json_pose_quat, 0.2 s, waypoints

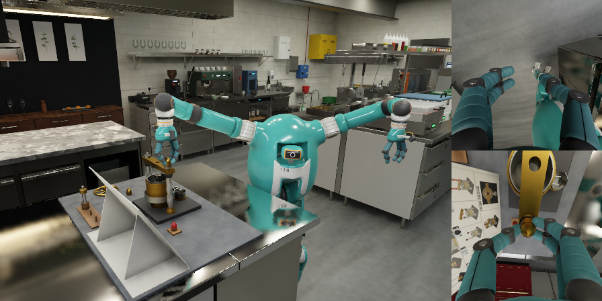R 404 -619 263, -1 0 -100, -68 73 0, 15, tips 0 -16 145, 12 17 147, -12 15 146. L 364 385 217, -1 0 -100, 27 -96 0, 40, tips 0 29 145, 12 -28 146, -12 -28 146. Base. Camera 1547 -525 658, -95 12 -30, 12 99 0
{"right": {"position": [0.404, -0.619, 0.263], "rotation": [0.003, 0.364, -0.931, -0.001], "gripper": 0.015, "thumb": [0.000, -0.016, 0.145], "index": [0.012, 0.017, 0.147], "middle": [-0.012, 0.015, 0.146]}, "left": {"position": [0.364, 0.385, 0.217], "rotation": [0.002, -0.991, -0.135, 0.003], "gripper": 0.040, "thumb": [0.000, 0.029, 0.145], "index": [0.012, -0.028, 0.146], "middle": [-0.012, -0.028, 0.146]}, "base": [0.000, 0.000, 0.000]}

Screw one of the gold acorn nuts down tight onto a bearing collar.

{"right": {"position": [0.404, -0.619, 0.264], "rotation": [0.002, 0.145, -0.989, -0.001], "gripper": 0.000, "thumb": [0.000, 0.006, 0.135], "index": [0.012, -0.001, 0.140], "middle": [-0.012, -0.001, 0.140]}}
